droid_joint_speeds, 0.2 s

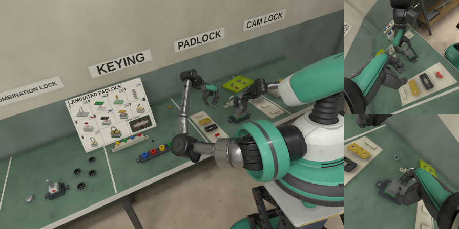R joints 89 27 -85 107 48 -78 70, 515 26 925, 0 2 -100, 98 20 1, 31, tips 15 24 124, 23 71 125, 7 71 125, -10 43 56, -22 42 51. L joints 62 42 -26 94 89 -99 -40, 512 198 1020, 1 0 -100, -20 98 -1, 19, tips 15 -30 124, 24 -64 126, 6 -64 125, -10 -40 66, -22 -39 59. Torso joints 228. Camera -357 510 1701, 78 -9 -62, -22 -97 -13

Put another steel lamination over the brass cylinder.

[-0.06, 0.02, -0.04, 0.00, -0.08, 0.05, 0.02, 0.83, 0.000, 0.000, 0.000, 0.000, 0.000, 0.000, 0.000, 0.000, 0.000, 0.000, 0.000, 0.000, 0.000, 0.000, 0.000, 0.00, 0.00, 0.00, 0.00, 0.00, 0.00, 0.00, 0.81, 0.000, 0.000, 0.000, 0.000, 0.000, 0.000, 0.000, 0.000, 0.000, 0.000, 0.000, 0.000, 0.000, 0.000, 0.000, 0.000]
